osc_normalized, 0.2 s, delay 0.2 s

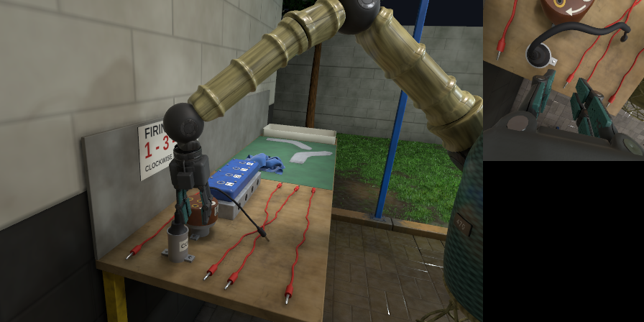R 797 5 167, -8 -13 -99, -100 -3 9, 40. Camera 597 643 520, 14 -94 -31, -99 -16 5

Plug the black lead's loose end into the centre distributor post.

[-0.159, -0.100, -0.025, 0.042, 0.026, 0.301, 0.28]
